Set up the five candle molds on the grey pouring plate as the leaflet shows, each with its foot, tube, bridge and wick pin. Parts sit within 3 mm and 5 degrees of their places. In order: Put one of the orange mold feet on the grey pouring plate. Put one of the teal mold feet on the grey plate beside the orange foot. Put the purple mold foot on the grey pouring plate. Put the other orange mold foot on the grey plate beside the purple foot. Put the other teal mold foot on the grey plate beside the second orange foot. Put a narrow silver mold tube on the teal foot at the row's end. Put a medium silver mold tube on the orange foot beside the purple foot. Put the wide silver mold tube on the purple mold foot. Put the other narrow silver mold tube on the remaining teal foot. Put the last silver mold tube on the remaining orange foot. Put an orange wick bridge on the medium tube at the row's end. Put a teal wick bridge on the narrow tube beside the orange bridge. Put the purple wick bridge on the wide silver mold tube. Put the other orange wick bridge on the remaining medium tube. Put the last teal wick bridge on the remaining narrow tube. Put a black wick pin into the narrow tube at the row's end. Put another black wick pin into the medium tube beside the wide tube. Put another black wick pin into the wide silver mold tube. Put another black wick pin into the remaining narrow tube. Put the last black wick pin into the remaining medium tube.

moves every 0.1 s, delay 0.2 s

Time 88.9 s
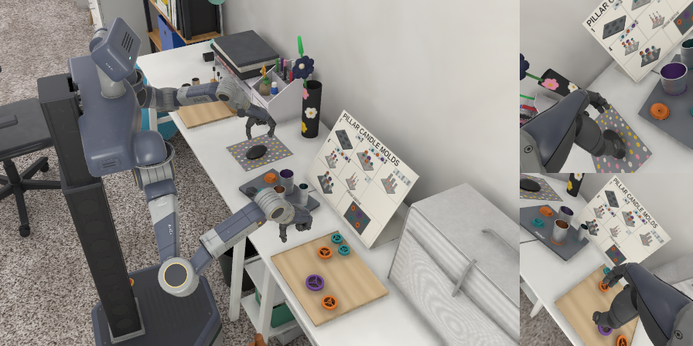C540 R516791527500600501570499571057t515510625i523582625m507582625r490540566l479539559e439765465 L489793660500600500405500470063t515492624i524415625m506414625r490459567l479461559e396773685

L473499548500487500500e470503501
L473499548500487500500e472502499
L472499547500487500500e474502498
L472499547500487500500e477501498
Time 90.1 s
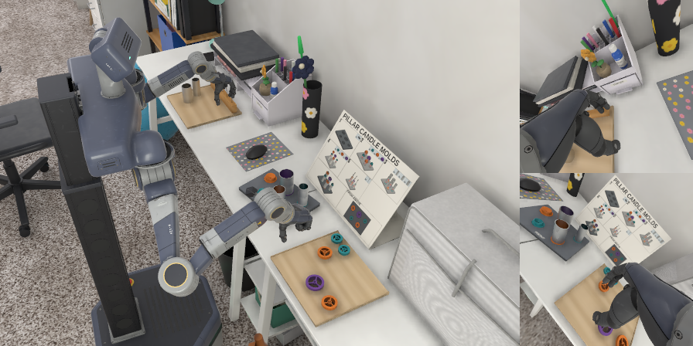C540 R516791527500600501570499571057t515510625i523582625m507582625r490540566l479539559e439765465 L453793724500600500438500421063t515492624i524415625m506414625r490459567l479461560e366773684

L473499547501487500500e496492505
L473498547501487500500e498490506
L472499547500487500500e500489507
L472499547501487500500e503488508
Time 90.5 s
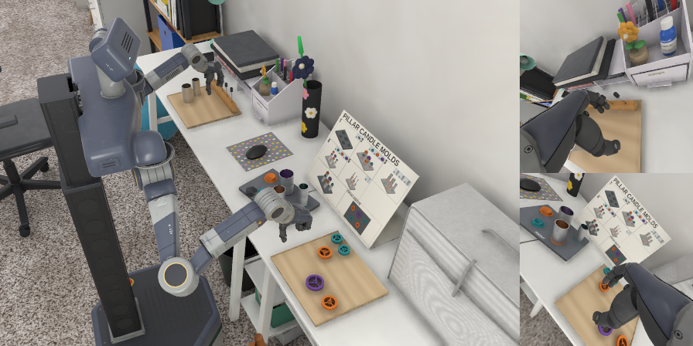C540 R516791527500600501570499571057t515510625i523582625m507582625r490540566l479539559e439765465 L441793745500600500455500411063t515492624i524415625m506414625r490459567l479461560e365769687

L473498547501487500500e505486509
L473499546501487500500e508484511
L473499546501487500500e510483511
L475500545501487500500e513482511
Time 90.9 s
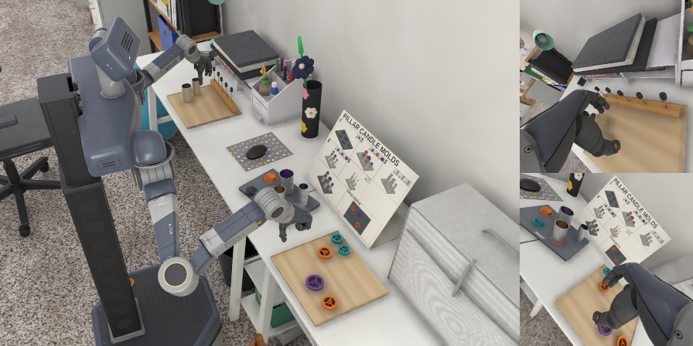C540 R516791527500600501570499571057t515510625i523582625m507582625r490540566l479539559e439765465 L430792764500600500472500404063t515492624i524415625m506414625r490459567l479461560e366764690

L478503540501488500500
L485509525501491500500
L493513511501494500500
L498509503501496500500
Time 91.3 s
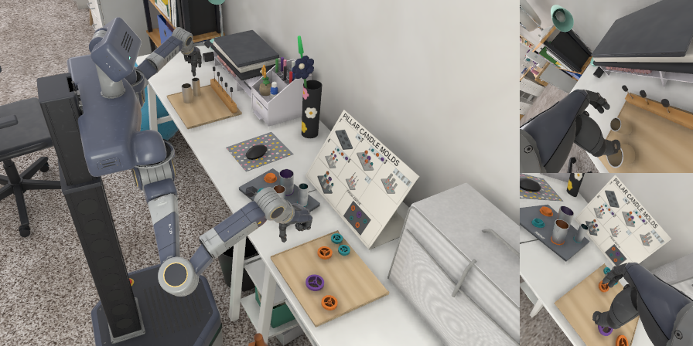C540 R516791527500600501570499571057t515510625i523582625m507582625r490540566l479539559e439766465 L418794785500600500493500400063t515492624i524415625m506414625r490459567l479461560e373756695

hold
hold
hold
hold
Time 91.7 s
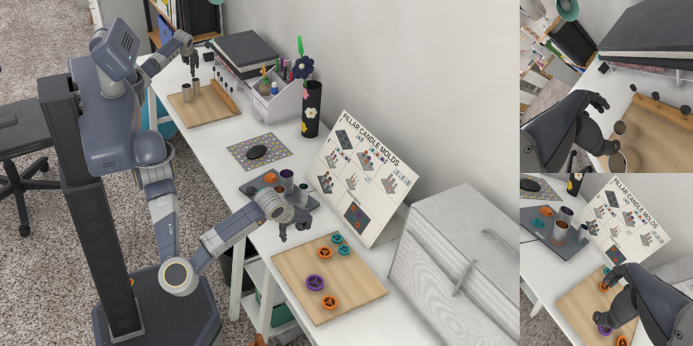C540 R516791527500600500570499571057t515510625i523582625m507582625r490540566l479539559e439765465 L418797787500600500497500400063t515492624i524415625m506414625r490459567l479461560e374756695

hold
L499500498
L500500497
L500499498
hold
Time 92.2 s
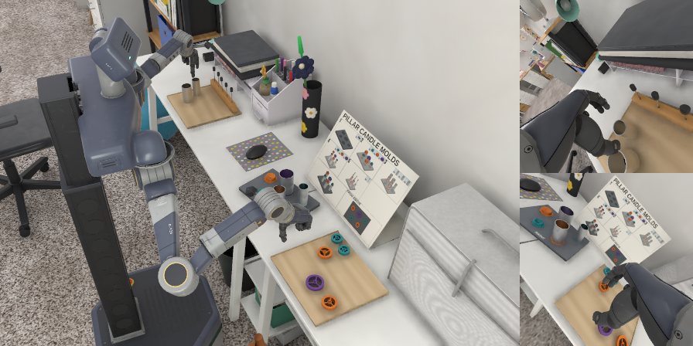C540 R516791527500600500570500571057t515510625i523582625m507582625r490540566l479539559e439765465 L417797787500600501497501400063t515492624i524415625m506414625r490459567l479461560e373757695

hold
L500506499t500495500i500506500m500505500
L500513499
L500517499499501500500t500495500i500505500m500505500
L499517500t500496500i500504500m500505500
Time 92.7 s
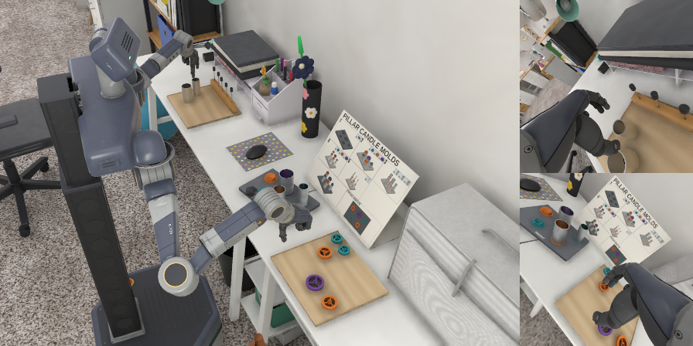C540 R516791527500600500570500571057t515510625i523582625m507582625r490540566l479539559e439765465 L418798787500600501497501400061t515491624i524416625m506415625r490459567l479461560e373757695

L499516500500500500500t500496500
L499515499t500498500i500501500m500501500r500500499
L500513499t501493499i499504500m500503499r500500498l500500499
L500510499t500499500i500501500m500501500r500500499l501500500
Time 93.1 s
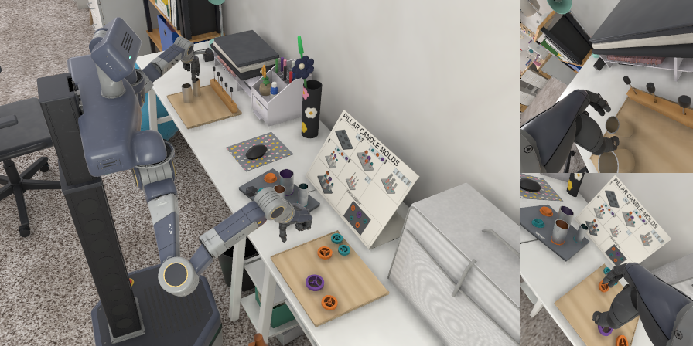C540 R516791527500600500570500571057t515510625i523582625m507582625r490540566l479539559e439765465 L418807787500600500496500400047t515485624i524423625m506422625r490459567l479461560e375760693

L499505499t500495500i500503500m500504500r500500499l500500499
L499501499t500502500i500499500m500499500r500500501l500500501
Lm500499500
Li500498500
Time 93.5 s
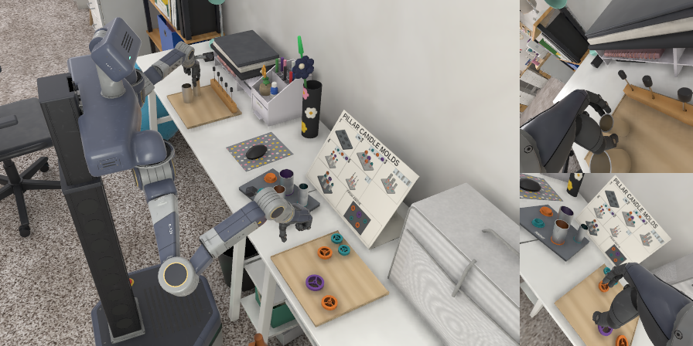C540 R516791527500600500570500571057t515510625i523582625m507582625r490540566l479539559e439765465 L418811787500600500496500400041t515481624i524425625m506425625r490459565l479461559e376762693

Lt500496500i500504500m500504500
hold
Li500505500m500505500
L499499499500501500500t500496500i500505500m500505500
